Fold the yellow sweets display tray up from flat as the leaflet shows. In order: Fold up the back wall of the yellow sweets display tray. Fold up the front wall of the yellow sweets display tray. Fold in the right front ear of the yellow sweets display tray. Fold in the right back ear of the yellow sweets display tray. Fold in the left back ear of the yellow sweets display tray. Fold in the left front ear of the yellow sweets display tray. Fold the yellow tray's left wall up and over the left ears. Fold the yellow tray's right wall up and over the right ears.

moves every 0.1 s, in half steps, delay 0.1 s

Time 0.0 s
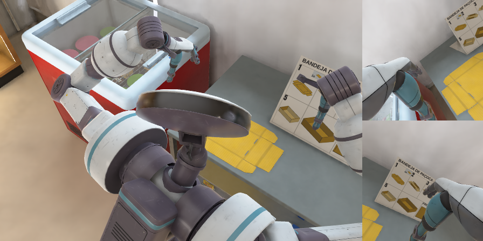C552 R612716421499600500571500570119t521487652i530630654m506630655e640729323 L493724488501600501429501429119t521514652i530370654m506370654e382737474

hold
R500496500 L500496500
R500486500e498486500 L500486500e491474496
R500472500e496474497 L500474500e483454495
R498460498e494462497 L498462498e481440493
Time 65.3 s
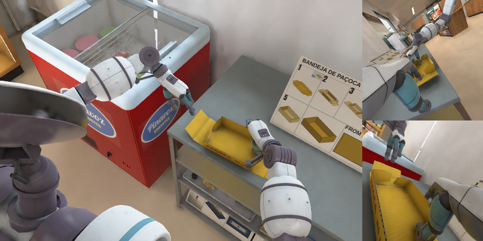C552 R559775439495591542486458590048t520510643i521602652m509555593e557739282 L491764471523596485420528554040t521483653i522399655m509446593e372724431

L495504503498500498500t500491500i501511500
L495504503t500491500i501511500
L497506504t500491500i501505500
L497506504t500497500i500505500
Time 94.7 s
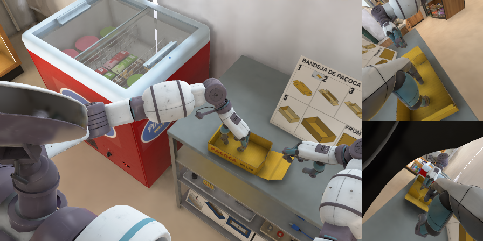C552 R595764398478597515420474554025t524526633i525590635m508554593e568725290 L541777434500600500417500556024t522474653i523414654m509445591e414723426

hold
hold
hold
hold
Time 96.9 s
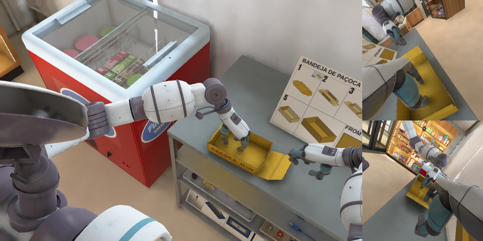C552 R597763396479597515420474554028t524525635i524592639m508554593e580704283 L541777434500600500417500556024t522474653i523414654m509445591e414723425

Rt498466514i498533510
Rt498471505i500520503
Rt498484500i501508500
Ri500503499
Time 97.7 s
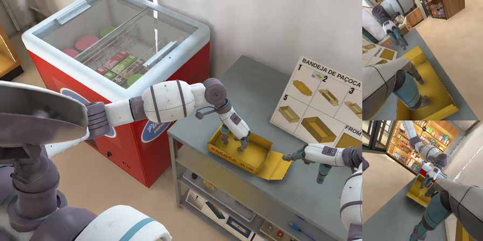C552 R597763396479597515420474554080t521488652i522623655m508554593e580704283 L541777434500600500417500556024t522474653i523414654m509445591e414723425

R507504497t500512501i500495500
R505506495502500502500i500495499
R507504497501500504500i500496498
R505504497503500505500t500501498
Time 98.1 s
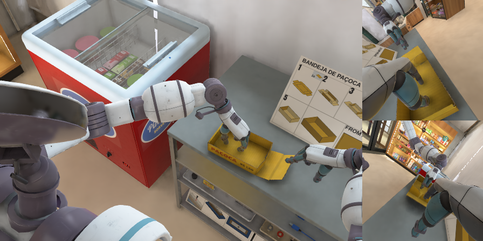C552 R598764395477596516421472554061t522503655i522614657m508554593e580705282 L541777434500600500417500556024t522474654i523414654m509445591e414723425

R507504497503500505500t500504499i500496499
R507506495t500508500i500493500
R507504497501500504500t500510500i500490500
R505504497t500511500i500489500
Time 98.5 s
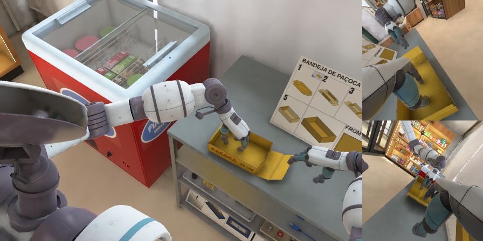C552 R599764394475595517421469554053t522508653i522608655m508554593e580706282 L541777434500600500417500556024t522474654i523414654m509445591e414723425

R505506497503500505500t500510500i500489500
R507506497t500509500i500489500
R507506497501500504500t500509500i500489500
R507504497501500504500t500509500i501489500
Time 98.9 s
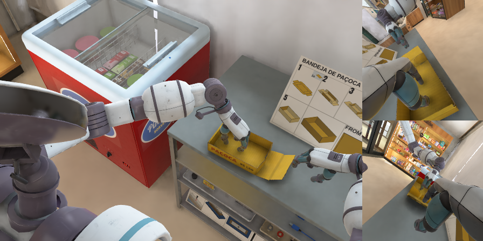C552 R599764394472594519422466553032t522521654i522592655m508554593e579706282 L541777434500600500417500556024t522474654i523414654m509445591e414723425

R505504497t500509500i500495500
R505506497502500502500t500510500i501495500
R502514498t500501499i500496499
R502526502t500507498i501488498m500500497
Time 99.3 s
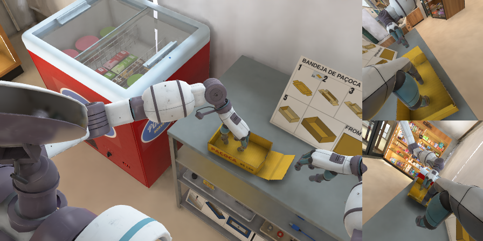C552 R600765393470593520423464553018t522531653i523585655m508554593e579707282 L541777434500600500417500556024t522474653i523414654m509445591e414723425

R499536504t500501500i500498500m501500500
R499540504t500504500i500499500m501500500
R497538504t501511498i501492498m500500498
R497534506t500500501i500502500m499500501
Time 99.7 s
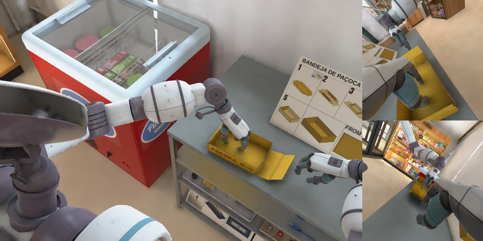C552 R599772393470593520423464553011t522535653i523580654m509554592e577710284 L541777434500600500417500556024t522474653i523414654m509445591e414723425

R488520510t499498501e499502504
R476504518i499507502m500500502
R469482523500500500500
R465468524502500502500
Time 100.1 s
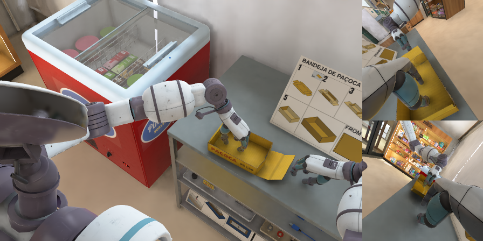C552 R596774396470593520423464553015t521533654i523583655m508554593e577711285 L541777434500600500417500556024t522474654i523414654m509445591e414723425

R465464524
R465468524
R465472526500500500500
R464472528498500498500
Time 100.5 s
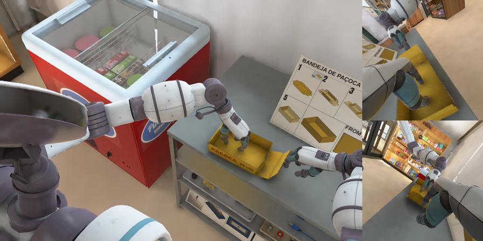C552 R588766401470593521423463552015t521533654i523582655m509554593e577710283 L541777434500600500417500556024t522474654i523414654m509445591e414723425

R460476529497500495500e506488503
R460480529495500493500i499501500
R458486529494500491500
R458490529494500491500
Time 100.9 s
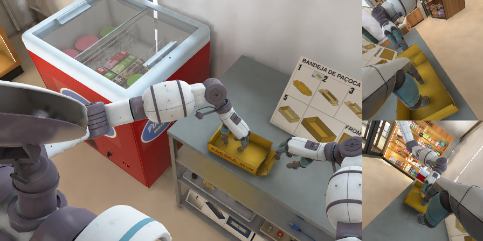C552 R581762406474595518422468553015t521533654i523582655m509554593e578708285 L541777434500600500417500556024t522474653i523414654m509445591e414723425

R458496531494500491500
R460498529494500491500
R465502526494500491500i499502500
R472506519495500493500
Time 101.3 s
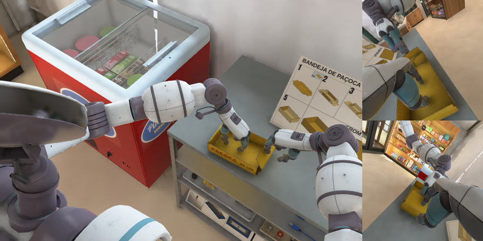C552 R573761411480597513420476555015t521533654i523583655m509554593e578707288 L541777434500600500417500556024t522474653i523414654m509445591e414723425

R479520516497500495500
R483534515e496508511
R488548512
R495550507
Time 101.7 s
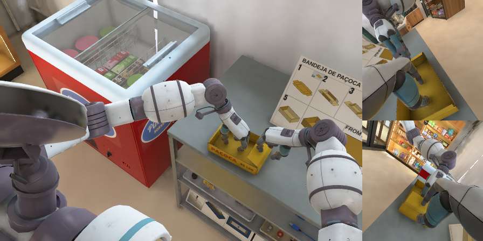C552 R568766414483598511419480555015t521533654i523583655m509554593e578709291 L541777434500600500417500556024t522474653i523414654m509445591e414723425

R500548502502500502500
R506540499504500503500t501503500i500501500
R511526496503500505500t500506500i500500501
R513510494505500507500t500506500i500499500
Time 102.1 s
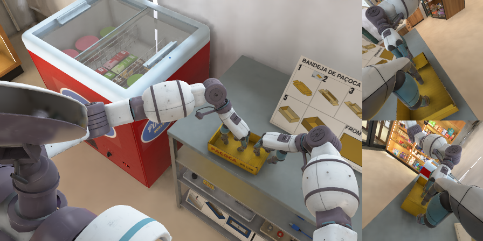C552 R568773414481597513419477555015t521534654i523585655m509554593e576713291 L541777434500600500417500556024t522474653i523414654m509445591e414723425

R511502496t500506500i500499500
R507504497t500505500
Rt500505499
Rt500505499
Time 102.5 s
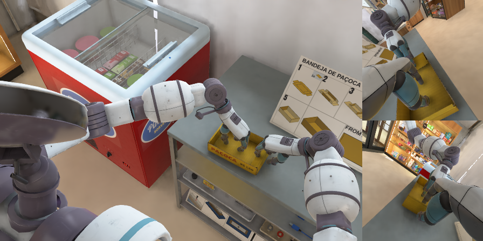C552 R569773414479597515420474554009t522541654i522588656m509554593e575713290 L541777434500600500417500556024t522474653i523414654m509445591e414723425

Rt500504500
R502504500
Rt500502500
Rt500504500
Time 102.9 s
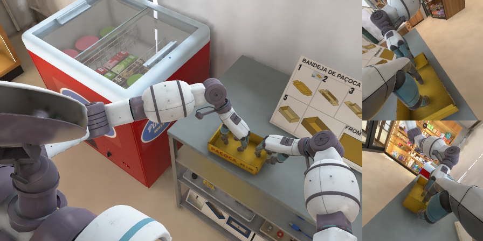C552 R569773414479597515420474554005t522546653i522587656m509554593e575713290 L541777434500600500417500556024t522474653i523414654m509445591e414723425

hold
hold
Rt499500500i501496499
Rt501507497i502487497m500500498
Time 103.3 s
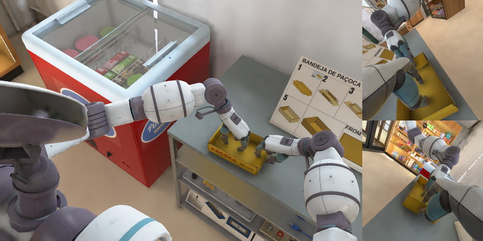C552 R569773414479597515420474554001t522549653i522587655m509554593e575713290 L541777434500600500417500556024t522474653i523414654m509445591e414723425

R504504501t501516493i503478494m500499496
R504508501t503526489i505470491
R502510502t503524489m500500496
R502514502m500500496
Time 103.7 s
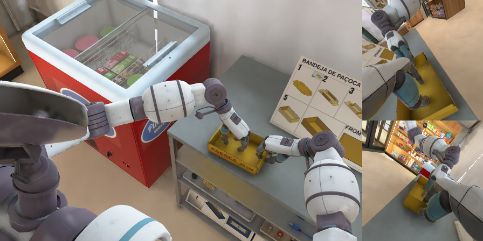C552 R570774414479597515420474554000t522553652i524580654m509554589e575714290 L541777434500600500417500556024t522474653i523414654m509445591e414723425

Rm500500496
R500516500i503475491m500500496
Rm500500496
hold
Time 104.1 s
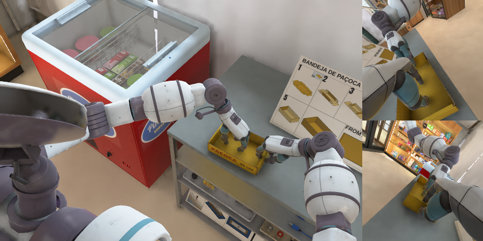C552 R570774413479596515420474554000t522554651i523581654m509554584e575714290 L541777434500600501417500556024t522474653i523414654m509445591e414723425

Rt503522490m500500496
hold
hold
R502524502t503520492i504477493m500502498
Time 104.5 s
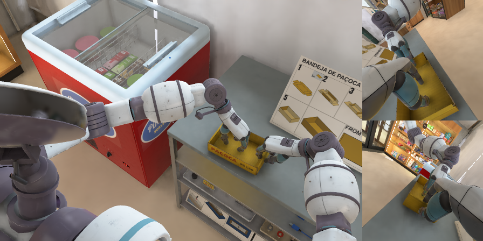C552 R570774413479596515420474554000t522553651i523580654m509554580e575714290 L541777434500600501417500556024t522474653i523414654m509445591e414723425

R502532502t502516493i503480494
R500540502t502514494i503482495
R500546502t501512495i502484495
R500552502t501511496i502485496
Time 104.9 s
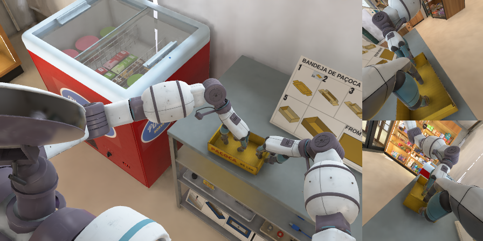C552 R570775413478596516420473554000t522554651i523581654m509556578e574715291 L541777434500600501417500556024t521474653i522414654m509445591e414723425

R500554502t501509497
R497554504t501507498i502484497
R499546504
Rt501507498i502483497
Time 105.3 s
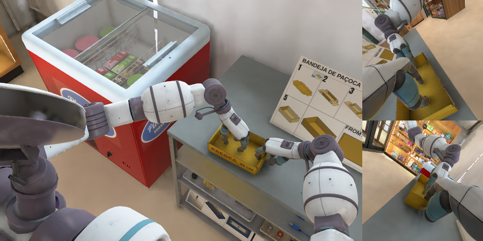C552 R570777413478596516420473554000t522555650i522585654m509556578e574716291 L541777434500600501417500556024t520474653i522414654m509445591e414723425

hold
Re497502506
Rt501505499i502487498
R500526502t500502499i500496499
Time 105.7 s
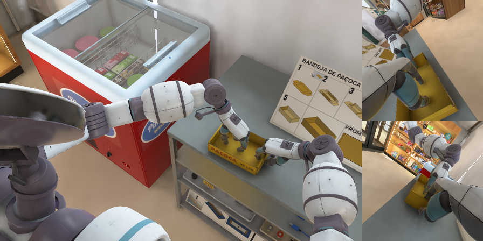C552 R570778413478596516420473554000t522554651i522586655m509556578e574715291 L541777434500600501417500556024t520474653i522413654m509445591e414723425

R498512502t500500499i500501500
R499498504t500500499
R500486502t500499500i500501500
R500476502
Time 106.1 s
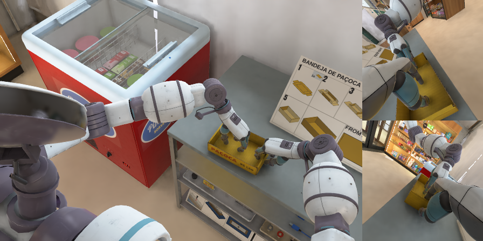C552 R570777413479597515420474554000t522552651i522588655m509556578e575715291 L541777434500600500417500556024t521475653i523414654m509445591e414723425

R500470502t500498500i499502500
R502454502t500490501i499506500m500499504
R502440502t500477501i499510499m500498508e516472493
R502454500t500473501i499510499m500499510
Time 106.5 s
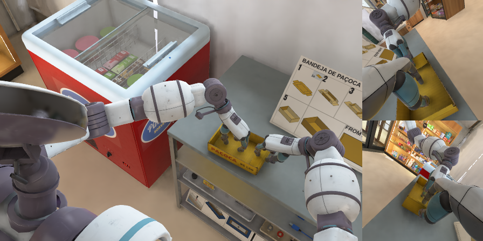C552 R570769414479597515420474554009t521545652i522592655m509555580e577711289 L541777434500600500417500557025t522474654i523413654m509445591e414723425

R500484500i500504500m500499509
Rt500493501i500499501m500500507
Rt500502501i500496501
Ri500496500
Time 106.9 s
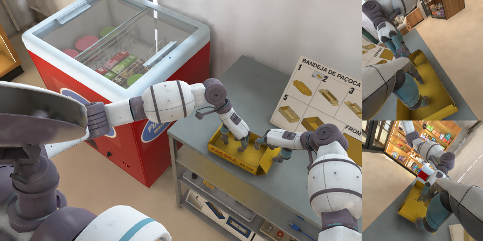C552 R570764413479597515420474554033t521523653i521598655m509554591e577709289 L541777434500600500417500556025t521474654i523413654m509445591e414723425

Ri500497499
Ri501497500
R502506500i500497500
Ri500497500
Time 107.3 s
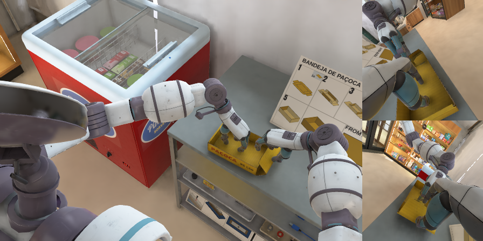C552 R570765413479597515420474554027t521526653i522593655m509554592e577709289 L541777434500600500417500556025t522474654i523413654m509445591e414723425

Ri500497500
Ri500497500
hold
Ri500499500
R502496500t500504500i500497500
R504484499502500502500t500503499i500496499
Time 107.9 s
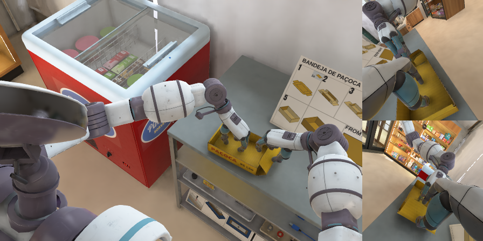C552 R570765413479597515420474554026t521526653i522590655m509554592e577709289 L541777434500600500417500556025t522474654i523413654m509445591e414723425

R515476495504500509500t501514497i502486497m500500498
R527482485511500518500t502524494i504476494m500499496
R538494478516500525500t500498501i500502501m500500501
R545504474519500528500t500495502i499506502
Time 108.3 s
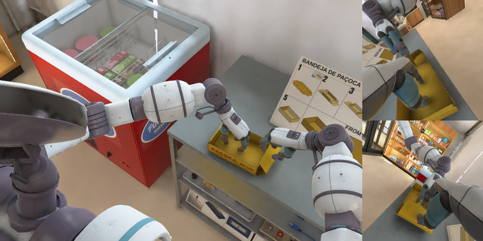C552 R573760411469593521423463552000t523544650i525572651m509553590e577711286 L541777434500600500417500556025t521474653i523413654m509445591e414723425

R543514475519500530500t499487503i498513503
R536526480519500532500
R524536488517500528500e479534516
R513544496513500521500e480530521
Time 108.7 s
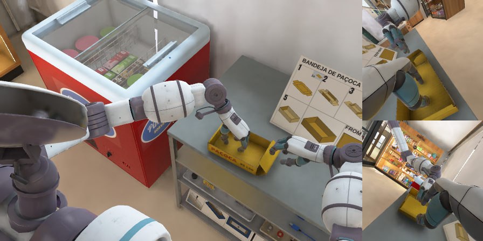C552 R579762407453583532432444547017t522532653i523584654m509554593e573717286 L541777434500600500417500556025t521474653i523413654m509445591e414723425

R497538506508500514500e484524521
R476528518
R465512526
R461502527
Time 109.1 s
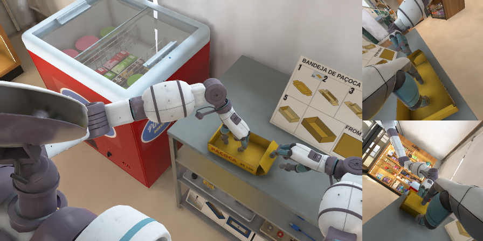C552 R576768409447577536437436543018t522531653i523585654m509554593e570721290 L541777434500600500417500556025t522474654i523413654m509445591e414723425

R463498526
R467498525498500498500
R474500522494500491500
R481504515487500479500e518476493
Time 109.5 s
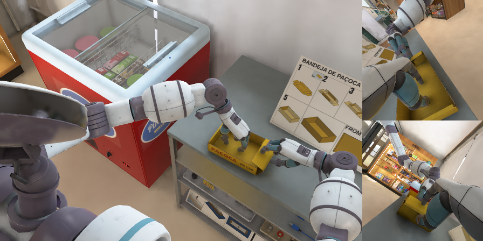C552 R570767413448578535436437544018t522531653i523585654m509554593e570722290 L541777434500600500417500556025t522475654i523413654m509445591e414723425

R488506510481500470500i500502500
R493510507477500467500t500506499i500496499m500500499
R495512507479500468500m500500497
R495514505481500470500
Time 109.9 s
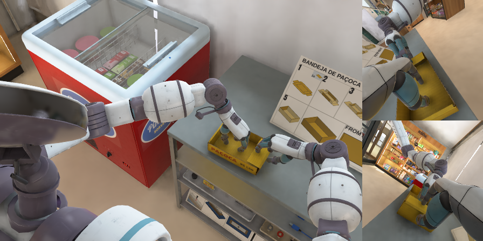C552 R568769415465591524425458551016t522533653i523584654m509554592e574715290 L541777434500600500417500556025t521475654i523413654m509445591e414723425

R497516504483500472500m500500497
R499518504485500479500i500498500
R502520500489500484500t500502500
R504520499i500498500
